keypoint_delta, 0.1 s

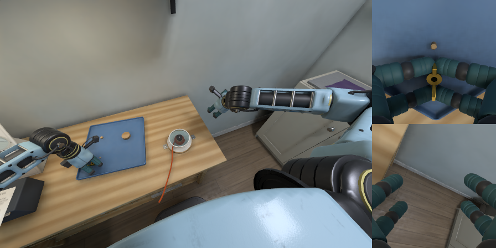R 157 441 449, -8 76 64, 64 -45 62, 66, tips 19 -41 126, 19 41 125, -19 41 125, -19 -41 126. L -407 551 185, 0 100 0, 83 0 -55, 0, tips 19 7 107, 19 -7 108, -19 -7 108, -19 7 108. Base. Camera 553, 0 80 60, 100 0 0

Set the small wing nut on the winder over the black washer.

R500500500497502497503498503t500500500i500501500m500500500r500500500 L501492500t500494494i500513490m500513489r500488489 B500500500
